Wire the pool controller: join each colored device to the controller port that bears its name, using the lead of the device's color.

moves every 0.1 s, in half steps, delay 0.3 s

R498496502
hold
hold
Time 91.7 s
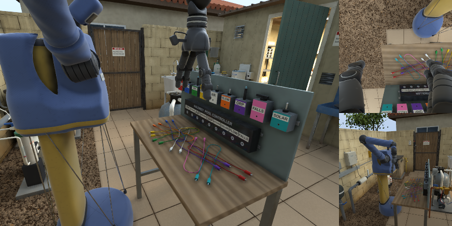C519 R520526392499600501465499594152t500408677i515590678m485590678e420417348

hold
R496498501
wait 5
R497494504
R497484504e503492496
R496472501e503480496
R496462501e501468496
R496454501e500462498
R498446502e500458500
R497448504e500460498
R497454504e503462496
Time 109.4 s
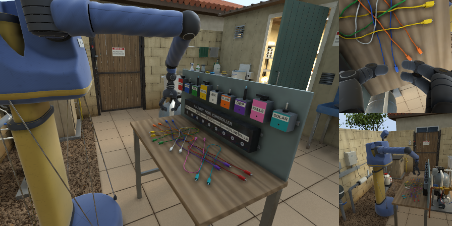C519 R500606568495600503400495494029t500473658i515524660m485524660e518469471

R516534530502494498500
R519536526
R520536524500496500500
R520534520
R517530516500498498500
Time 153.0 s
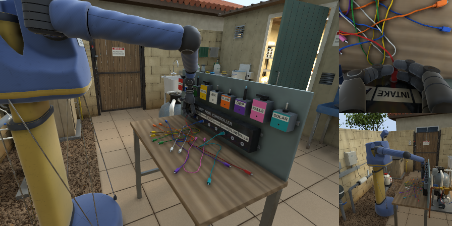C519 R538612560503600501454500589001t500484659i515504660m485513661e520484459

hold
R511494508t500519487i500487491m500483489
R507496505t500507493i500500496m500494494
R502496502500500500500t500494500i500515500m500508498
R498496502t500489500i500519501m500512499
R496494501t500487501i500520501m500512499
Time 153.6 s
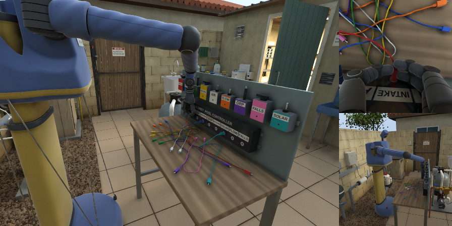C519 R538612560503600502454500589003t500484658i515506659m485514661e520484459

R492492498t500491501i500512501m500508500
R489476494500498500500t500497500i500505500m500503500
R487462483500492500500i500500501
R490454449498480498500t500501500i500499500m500499500e511460447
R496458409498468498500t500501500e514452411
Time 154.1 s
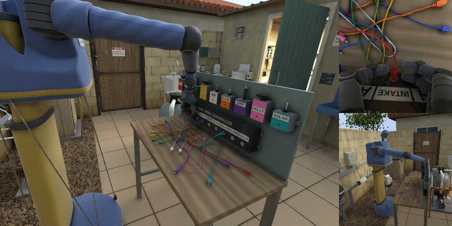C519 R538610559503600502454500589032t500472659i515526660m485526660e520483458

R510474380500458498500e513464384
R520492367501454496500e507472375
R525500364501454496500e501480374
R529500367500456498500
R530512367502456498500
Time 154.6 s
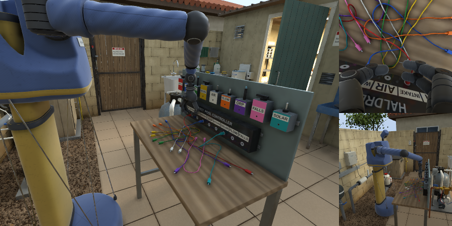C519 R540603531506600504426502567030t500473658i515526660m485525660e523472433

R533524374503456496500e483490389
R537552395501460496500
R546572423501468496500
R543584460500478498500
R539572489500488498500
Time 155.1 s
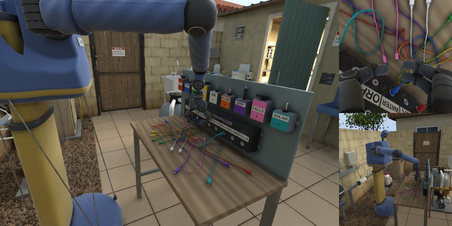C519 R550612499506600508406503534030t500473658i515526660m485525660e520469403

R525548507500494498500
R513526509
R503508507
hold
hold
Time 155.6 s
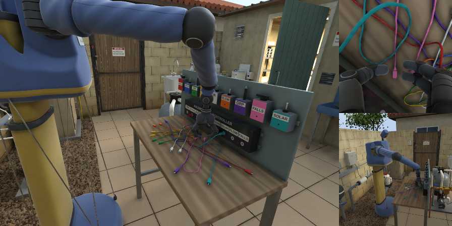C519 R558626496505599509403503525030t500473658i515526660m485525660e520479403

hold
R500498502
R500504502500498500500t500505500i500495500m500496500
R498512502500496500500e502506511
R498524502i500495500m500496500
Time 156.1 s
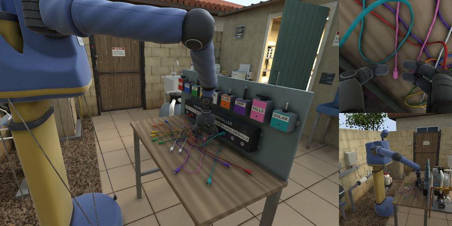C519 R559627497506599509403504526030t500473658i515526660m485525660e520479404

R498532502500498500500t500503500i500495500m500496500
R498532502502498500500i500495500m500496500
R500524502t500503500i500495500m500496500
R498514502t500503500i500495500m500496500
R496504501t500504500i500495500m500496500
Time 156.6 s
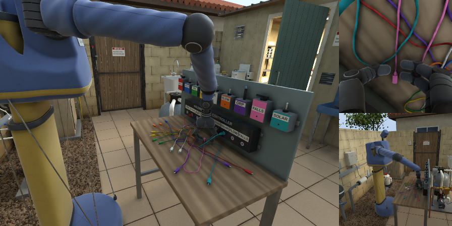C519 R559634497505599510403503523017t500479659i515518660m485519660e520483406

Rt500504500i500496501m500496501
Rt500504500i500496501m500496501
Rt500504500i500496501m500495500
Rt500504500i500496501m500495500
Rt500504500i500496501m500494500
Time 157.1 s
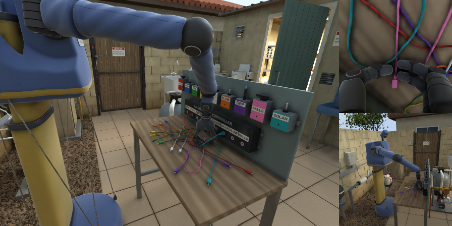C519 R559636497505599510403503523006t500484659i515512659m485514660e520485406

Rt500504500i500496501m500495500
Rt500505500i500496501m500495500
Rt500505499i500495500m500500499
Rt500506499m500501499
Rt500503498i500498499m500496498
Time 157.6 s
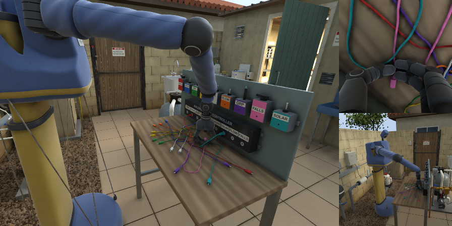C519 R559636497505599510403503523000t500489660i515507660m485507661e520485406

Rt500505495i500496497m500493497
Rt500508494i500493496m500490496
Rt500509494i500492496m500491496
Rt500509494m500492496
hold
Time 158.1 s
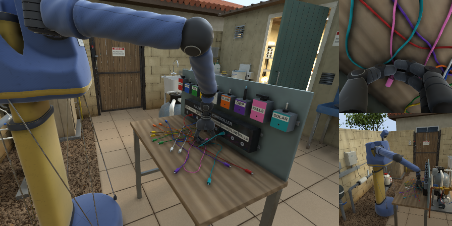C519 R559636497505599510403503523000t500490659i515506659m485505660e520485407

hold
hold
R498498500
R494488501496498501500
R486476499493496503500
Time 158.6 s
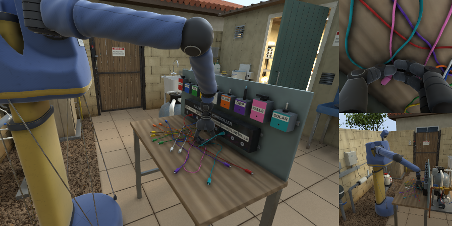C519 R559636497505599510403503523000t500490659i515505660m485505660e520485406

R472454498491488504500
R458436494487478506500
R445426491489464504500m500494496e508438512
R434430485491450502500m500493496e503440495
R434442475495444503500e495472464
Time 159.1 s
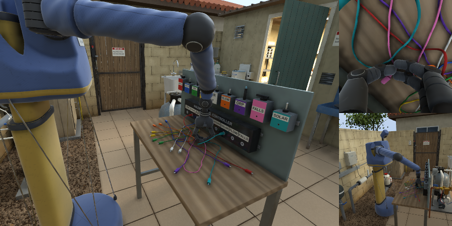C519 R552626496502600503401501511000t500490659i515505660m485505660e521478408

R438456471498442502500e493486456
R442470464498442502500
R447478461498442502500
R449484457500442502500e485506444
R450488455500442502500e482512435
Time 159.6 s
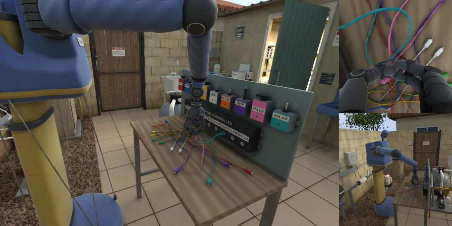C519 R537614488501600500407501464000t500490659i515505660m485505660e520467399

R453494448500444500500
R460496447500444500500e481506443
R465500442498442502500e476520434
R474504436498442500500
R483504429500442500500
